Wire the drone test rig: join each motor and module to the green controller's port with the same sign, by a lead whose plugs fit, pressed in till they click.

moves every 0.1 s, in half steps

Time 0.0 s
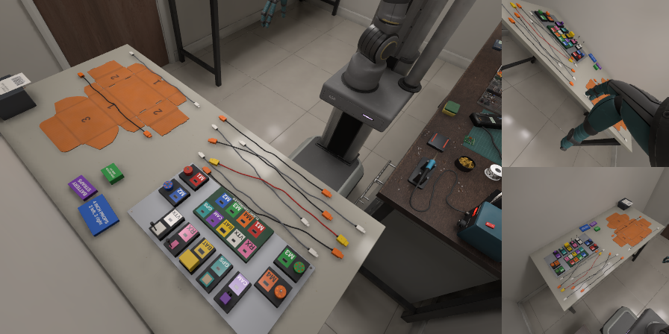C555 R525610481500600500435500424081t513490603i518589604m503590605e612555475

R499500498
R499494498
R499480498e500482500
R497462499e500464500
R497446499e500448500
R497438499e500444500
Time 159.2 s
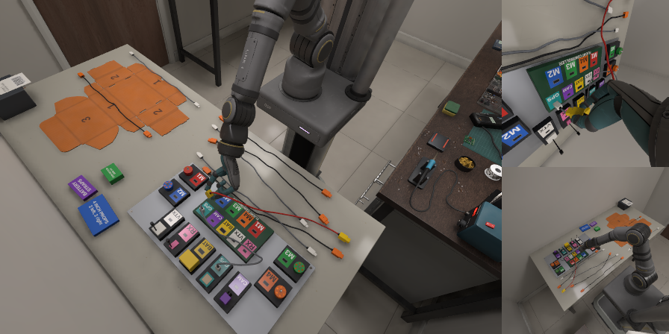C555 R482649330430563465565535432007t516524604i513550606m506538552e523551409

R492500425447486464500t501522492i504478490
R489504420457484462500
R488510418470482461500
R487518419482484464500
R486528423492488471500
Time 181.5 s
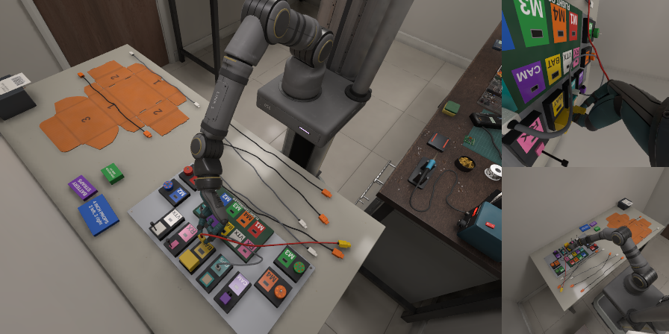C555 R479657304453564439578497437006t516526604i513552605m506538553e510571395

R490528478
R493516490t499514496i502485495
Rt499509497i502490497
hold
hold
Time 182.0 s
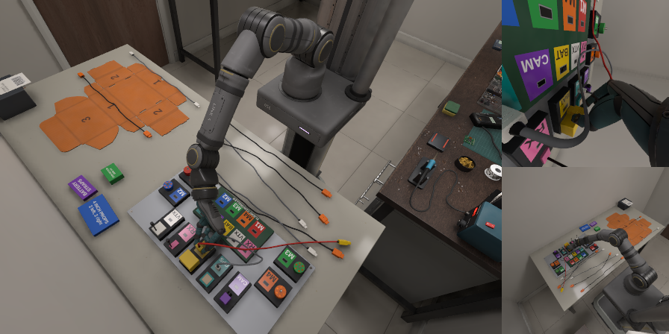C555 R477661301454564439578497438007t516525604i513552606m506538553e509576392

Ri501490497
hold
hold
hold
hold
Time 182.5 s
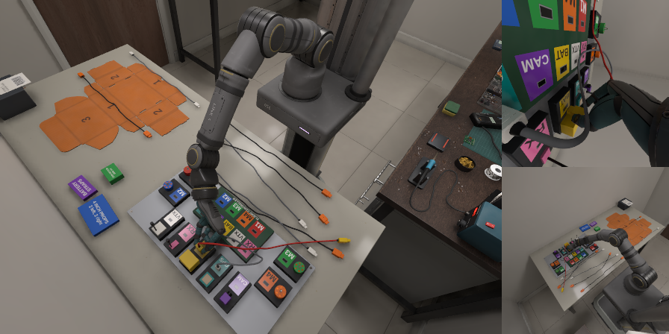C555 R477661301454564439578497438007t516526604i513552606m506538553e509576392

hold
hold
hold
R500500500504500498500
R499502498506500499500
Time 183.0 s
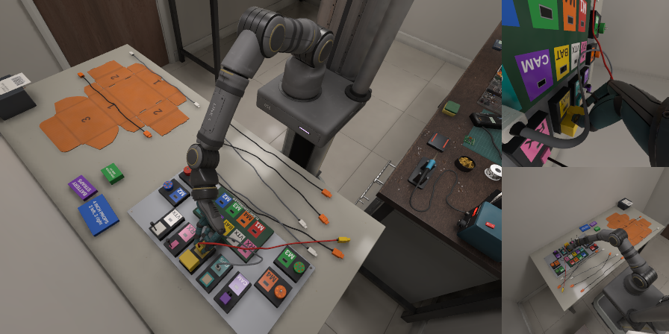C555 R477661301454565439578497438007t516526604i513552606m506538553e509576392

R501506497506498499500
R500506500
R498508501502500499500
R498506501
R498508501498504496500
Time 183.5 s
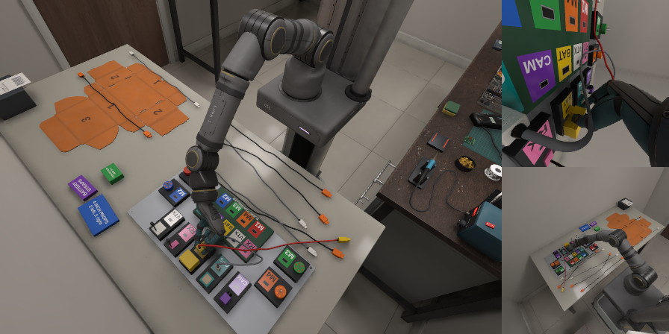C555 R478663301455567441578499438007t516526604i513552606m506538553e509577391

R498508501496504495500
hold
Rt500511497i502489496
Rt499512497i503485495
Rt499514496i503483494
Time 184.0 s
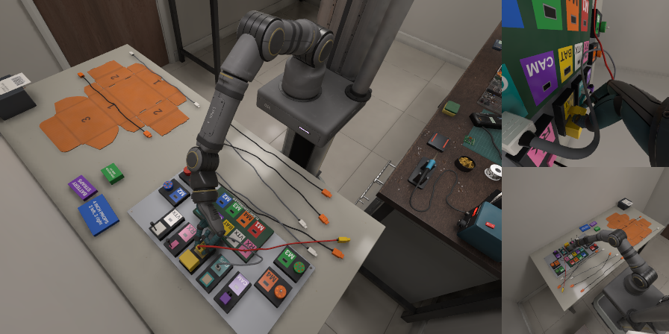C555 R477663301455566440577496437007t515526604i513552606m506538553e509578391

Rt500517495i503482493
Rt501519494i503480492
Rt501521492i504478490
hold
R499506503497502497500t503530486i507469484
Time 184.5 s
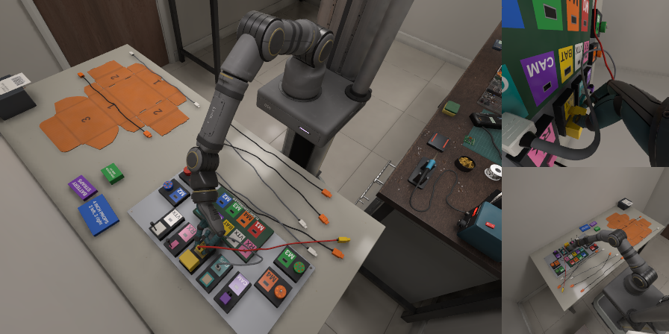C555 R477663301455566440577496437006t514526604i513551605m506538553e509578391

R496514506489504496500t504534483i508466480
R494520507485506496500t504534482i508465479
R493524505
R493524503495504498500t505534482
R493522503499502498500
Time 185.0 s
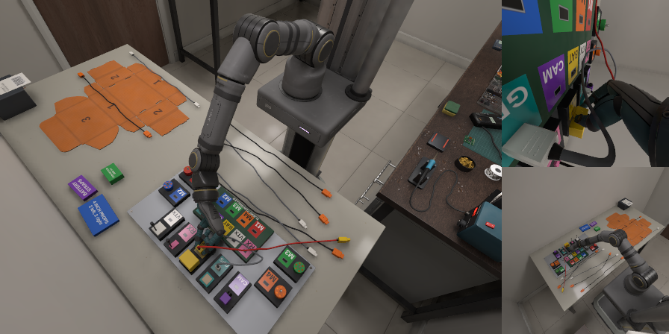C555 R477665301455563437575489435004t510528603i513552606m506538553e506580392

R493522503
hold
Rt509532483i509462478
hold
hold
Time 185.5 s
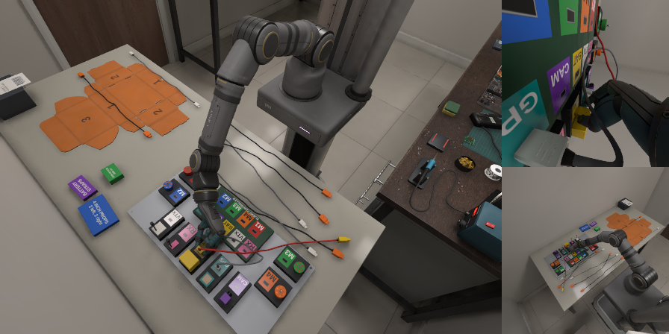C555 R477666301455562436575488435003t507530602i512554606m506538553e506581392

hold
R493518503501504502500t510529485i508462479
R493522505499508503500t510528486i508463480
R492526508t509527487i507464481
R492524508502506499500t510526488i507465482
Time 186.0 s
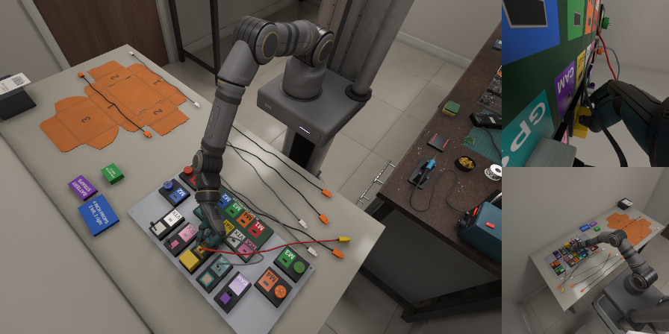C555 R477667302452561437573488433002t504531602i513554606m506538553e505581392

R489522505
R487520501t512525489
R488520503
R489522505
hold
Rt511524490i507465483
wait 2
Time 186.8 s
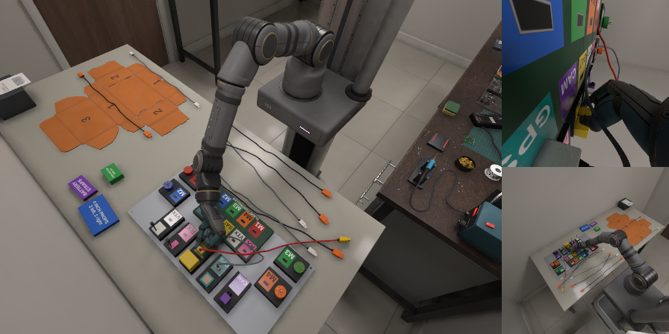C555 R477667302452561437573487433002t504532602i512555607m506538553e505582392

R496506500509496507500t511519492i506468486
R501494497514490513500t510516495i505471489
R501492497514490513500t510513496i505474490
Rt509513497i504476492
Rt508513496i504478492
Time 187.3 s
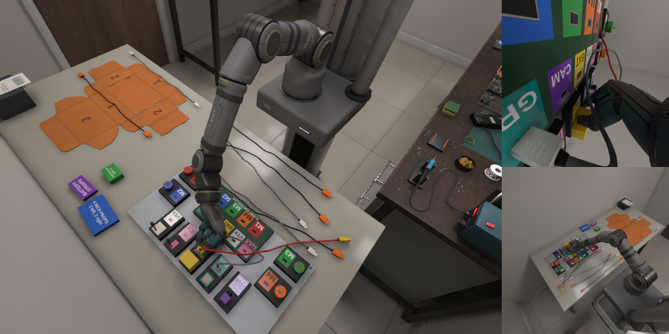C555 R478666301451562438576496435004t507529603i514554607m506538553e507579392

Rt507513496i502479493
Rt504513496i498480493
Rt504512496i499481493
hold
Rt505513497i503482494
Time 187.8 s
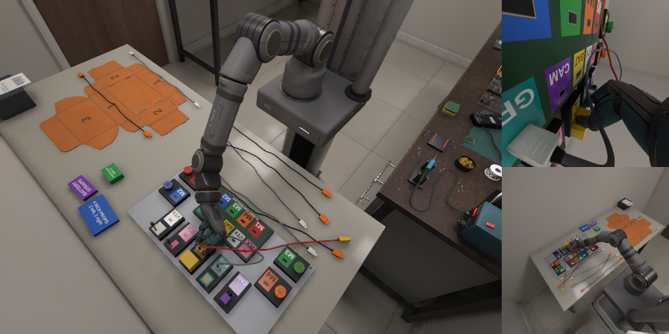C555 R478666301451562439576496436005t509527604i513553607m506538553e507579392

hold
hold
Rt505511497i503485495
R498500501t504505498i501492497m500498503
Rt504498500i500501499m499500505
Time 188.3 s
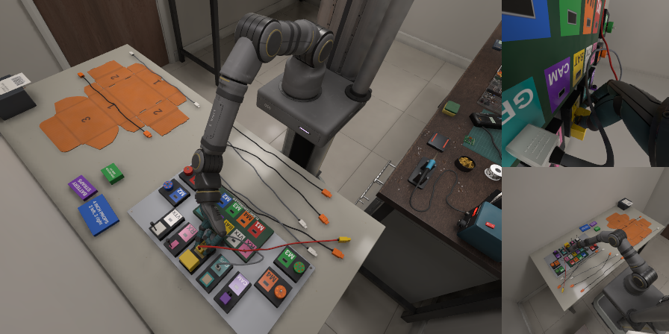C555 R478666301451562439576497436006t510526604i513553606m506536554e507579392

Rt503495500i499504499m499499506
Rt503495500i500504499m500500504
Ri500503499m500500502
Rm500500502
R500498500t500500501
R500496500t500501500i500500501m500500502
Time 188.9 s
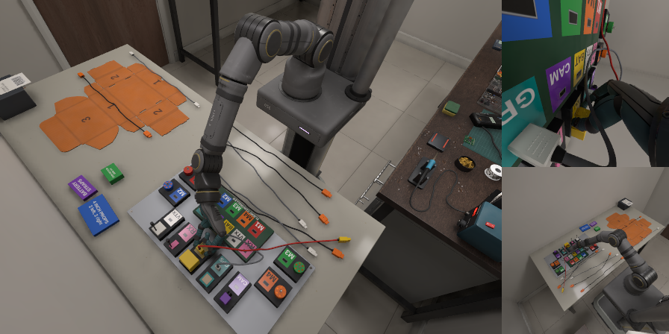C555 R478666301451562439576497436014t513521605i513558605m505536560e507579392

R500494500t500501500i500499500m500500502
R497484499501496493500i500499500
R497470497504492485500
R492462497508488477500
R493464499512486473500
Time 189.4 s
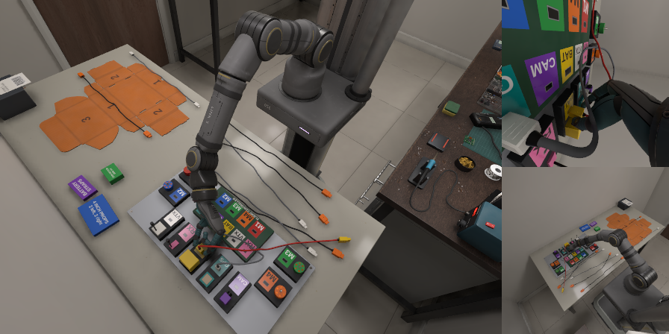C555 R477662301458566438578492438012t513522605i513557605m505536562e508578392

R496476500511486476500
hold
hold
R498500501
hold
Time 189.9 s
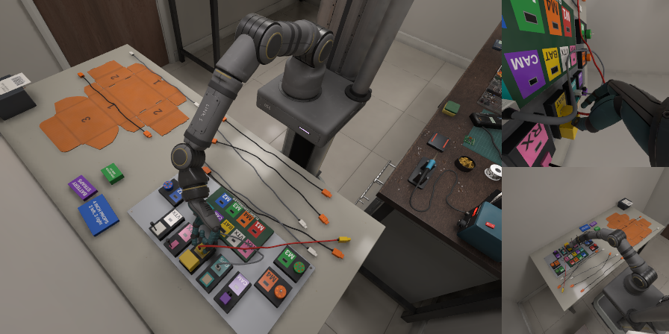C555 R477660301469573439581487443012t513522605i513557605m505536562e508579391

hold
Rt500505500i500495500
hold
Rt499505500i500495500
Rt499505500i500495500
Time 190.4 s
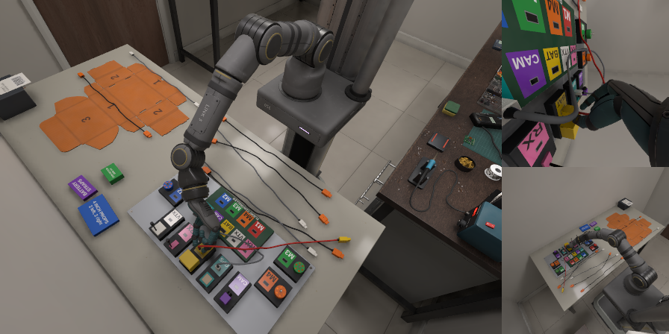C555 R477660301469573439581487443006t513526605i513553605m505536562e508580391

Rt500505500i501495500
Rt500505500i501495500
Rt500505500i500495500
Rt500505500i500495500
Rt500503500i501494500
